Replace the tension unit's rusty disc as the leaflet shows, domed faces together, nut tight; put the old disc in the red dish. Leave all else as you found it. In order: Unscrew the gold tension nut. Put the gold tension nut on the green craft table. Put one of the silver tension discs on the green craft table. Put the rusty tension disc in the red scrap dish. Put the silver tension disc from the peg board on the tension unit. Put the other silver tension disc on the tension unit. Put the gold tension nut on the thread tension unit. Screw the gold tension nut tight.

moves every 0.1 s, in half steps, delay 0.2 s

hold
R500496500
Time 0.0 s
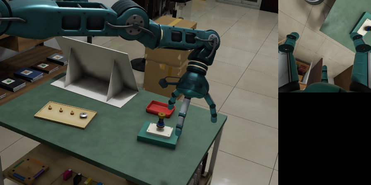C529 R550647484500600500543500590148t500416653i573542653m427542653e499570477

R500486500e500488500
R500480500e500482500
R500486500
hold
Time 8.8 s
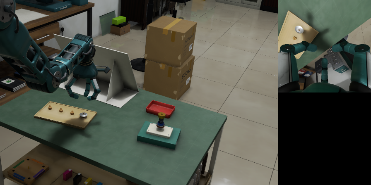C529 R462680560497597478485477404044t500469636i526515636m474515636e438625494

B500500479
R500500500 B503500488
R496500502 B512500483
B524499467
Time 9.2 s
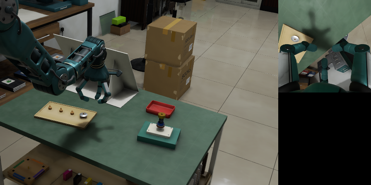C529 R472680557495597478479478405044t500469636i526515636m474515636e443625493

R504504506 B534499451
R512506506 B542498441
B547497433
R506502498 B549497430
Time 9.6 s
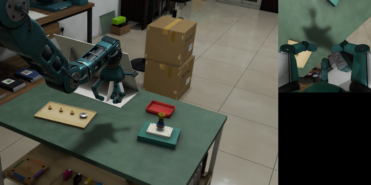C529 R499680560492597479465477409044t500469636i526515636m474515636e459625499

B547497434
B542498441
B533498453
B523499467
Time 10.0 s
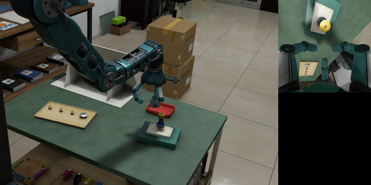C529 R535681556488597481449477417044t500469636i526515636m474515636e485625504

R494496498 B512499484
R492496500
hold
hold
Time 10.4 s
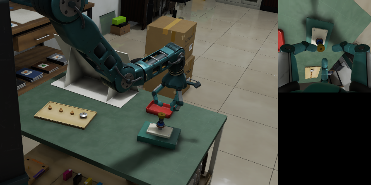C529 R543681554487597481445477420044t500469636i526515636m474515636e493625505

hold
hold
hold
hold
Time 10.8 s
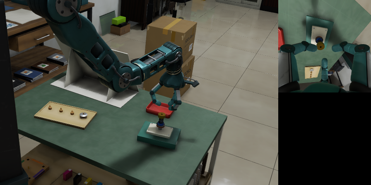C529 R542680554487597481445477420044t500469636i526515636m474515636e492625505

hold
R486516502502498498500t500499501i500500501m500500501
R478536504502496498500t500503501i497498501m503498501
R478546504502496498500t500503500
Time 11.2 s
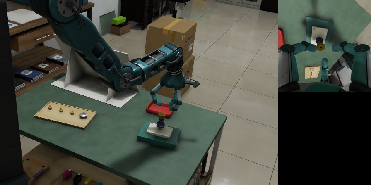C529 R540683555488598482446478419045t500469637i526515636m474515636e492625505

R484542504502496498500t500504500
R490538502t500504498i495497497m505497497
R496530502t500501500i500500499m500500499
R500518500i501500500m499500500
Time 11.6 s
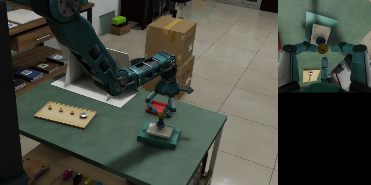C529 R538692555489598482447479418034t500474636i521512635m478512635e489628504

R500506500500500500500
hold
hold
R502498500500498500500t500506500i496497501m504497501
R502500500500496500500t500511500i491495501m509495501
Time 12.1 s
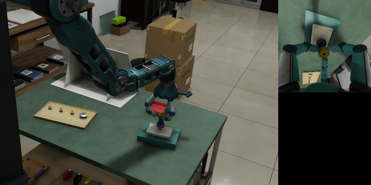C529 R538693555489598482447479418037t500473637i523513636m477513636e489628504

R502500502500494500500t500512500i490494500m510494500
R500500500500490500500t500500498i499499498m501499498
R498502498500482500500t500504494i491495491m508496492
R498502496500470500500t500511489i483490484m515491485
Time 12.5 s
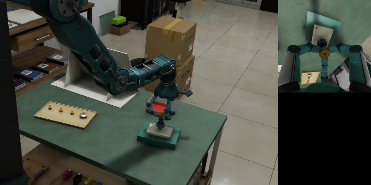C529 R538693556490598482451479415025t500479638i519511639m482510638e489627504

R498498498500436502500t500511492i485491488m513492489
R498496498498402502500t500510494i487492490m512493491
R498496500500384500500t500511494i485491489m514492491
R498496500500380500500t500513493i483490487m516491489
